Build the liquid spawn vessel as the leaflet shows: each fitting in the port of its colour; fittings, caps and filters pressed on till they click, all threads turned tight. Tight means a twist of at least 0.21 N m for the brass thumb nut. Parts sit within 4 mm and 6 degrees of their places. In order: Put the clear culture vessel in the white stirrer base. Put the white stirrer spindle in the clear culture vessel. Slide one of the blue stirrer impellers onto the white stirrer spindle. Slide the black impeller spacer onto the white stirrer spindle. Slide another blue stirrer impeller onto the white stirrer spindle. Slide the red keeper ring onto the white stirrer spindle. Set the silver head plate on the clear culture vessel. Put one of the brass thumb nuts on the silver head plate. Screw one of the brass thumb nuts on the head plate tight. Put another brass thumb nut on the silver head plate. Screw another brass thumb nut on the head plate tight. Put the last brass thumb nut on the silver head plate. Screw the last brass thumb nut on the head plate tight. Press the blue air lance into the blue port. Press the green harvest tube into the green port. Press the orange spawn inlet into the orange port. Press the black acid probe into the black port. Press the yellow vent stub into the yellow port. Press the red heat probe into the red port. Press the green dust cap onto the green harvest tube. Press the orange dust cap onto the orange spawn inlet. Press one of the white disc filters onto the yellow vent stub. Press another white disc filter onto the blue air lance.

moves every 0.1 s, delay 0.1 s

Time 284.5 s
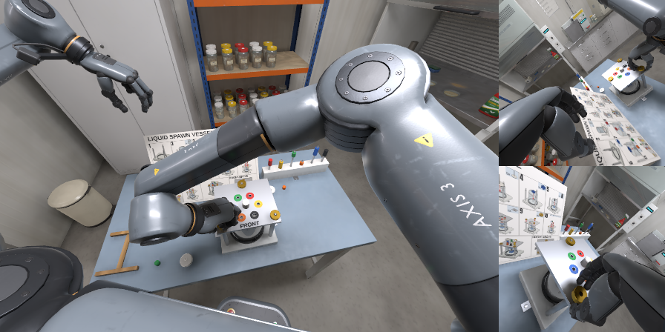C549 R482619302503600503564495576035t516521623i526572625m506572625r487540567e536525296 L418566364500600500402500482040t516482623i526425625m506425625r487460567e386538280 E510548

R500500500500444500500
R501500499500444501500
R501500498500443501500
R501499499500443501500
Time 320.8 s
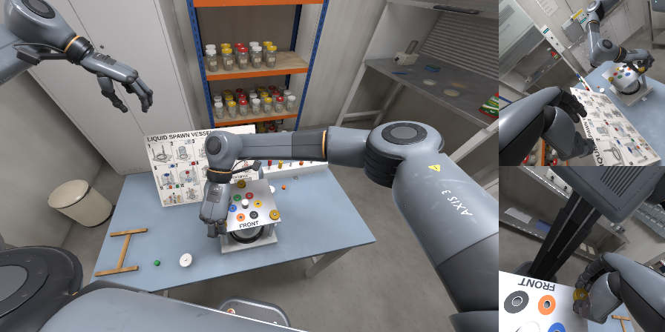C549 R483620302499600495478495403019t513527623i525561624m506565625r486543556e564554302 L418566364500600500402500482040t516482623i526425625m506425625r487460567e386538280 E510548

R499500500500508500500
R499500500500514500500
R499500500500510500500t512536484
hold
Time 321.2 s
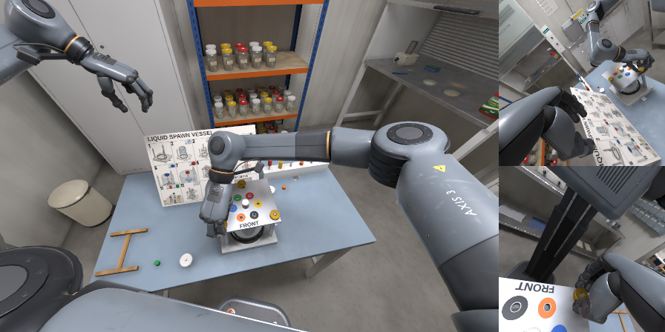C549 R483620302498600495467495406019t513528623i525561624m506565625r486543556e567554302 L418566364500600500402500482040t516482623i526425625m506425625r487460567e385538280 E510548

R498500501500502500500
hold
R499499500500503501500t513536484
R499500500500508500500
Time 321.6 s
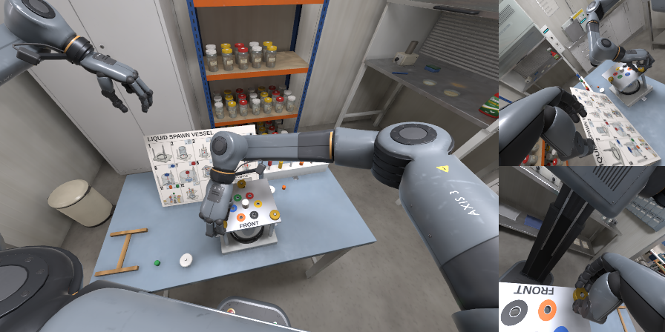C549 R483620302498600495466495406019t514527623i525561624m506565625r486543556e568554302 L418566364500600500402500482040t516482623i526425625m506425625r487460567e385538280 E510548

R498500500500513500500
R498500500500510500500
hold
hold
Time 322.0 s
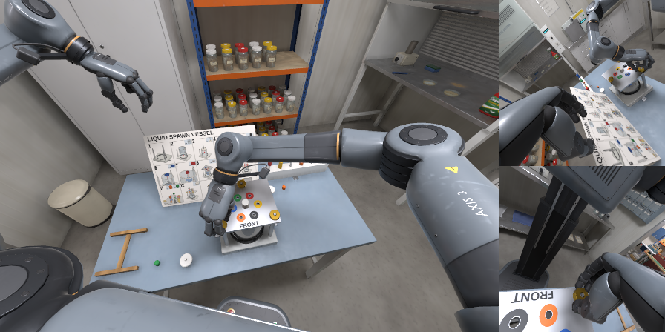C549 R483620302498600495456495411019t514527623i525561624m506565625r486543556e570554302 L418566364500600500402500482040t516482623i526425625m506425625r487460567e385538280 E510548

hold
R498500500500509500500t514536484m500480490
R498500500500514500500
R499500500500511500500
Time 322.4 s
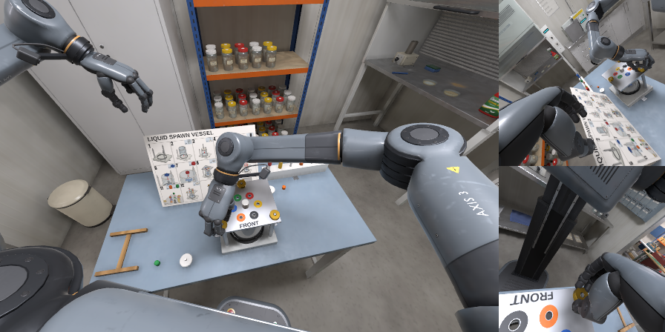C549 R483620302498600495449495414019t515527623i525561624m506565624r486543556e573554301 L418566364500600500402500482040t516482623i526425625m506425625r487460567e386538280 E510548

hold
Rt500529487m500479490
Rt493518491i499485494m500481492
R500498506t494515493m500483493
